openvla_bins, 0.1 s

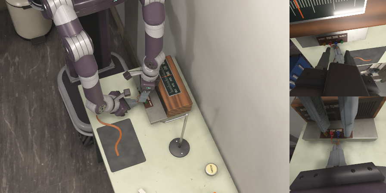R -49 28 1990, 60 0 80, 52 76 -38, 1. L -10 -11 1947, -20 57 79, 6 82 -58, 45. Camera 1782, 3 -48 -88

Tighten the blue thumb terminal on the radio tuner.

128 128 128 128 128 128 0 129 128 128 125 147 133 122
